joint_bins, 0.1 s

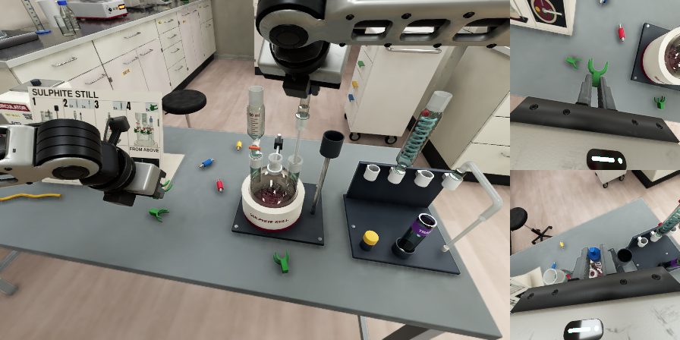R joints 113 13 -95 98 63 -93 97, 528 -25 357, 74 -18 -65, -24 -97 0, 19. L joints 92 74 -102 133 58 -68 64, 412 266 162, 47 -1 -88, -3 -100 0, 12. Torso joints 395. Base. Head 8 42. Camera 123 12 515, 74 10 -67, 14 -99 0

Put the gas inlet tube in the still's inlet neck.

125 128 123 131 124 130 133 1 128 128 128 128 128 128 128 0 128 128 128 128 128 128
